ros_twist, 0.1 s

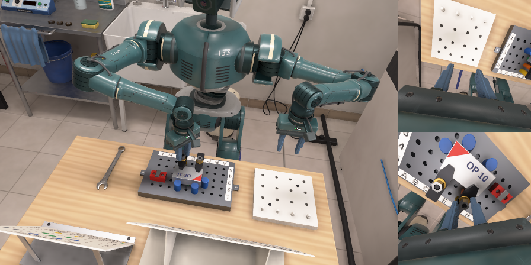R 347 -31 83, 0 0 -100, 78 -62 1, 25. L 343 310 186, 0 0 -100, 2 -100 0, 46. Base. Camera 1059 107 874, -72 -9 -68, -16 99 5

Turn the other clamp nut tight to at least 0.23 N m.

right_twist: {linear: {x: 0.000, y: 0.000, z: 0.000}, angular: {x: 0.02, y: 0.01, z: 0.03}}
right_gripper: {position: 0.025}
left_twist: {linear: {x: 0.000, y: 0.000, z: 0.000}, angular: {x: 0.00, y: 0.00, z: 0.00}}
left_gripper: {position: 0.046}
cmd_vel: {linear: {x: 0.000, y: 0.000}, angular: {z: 0.00}}
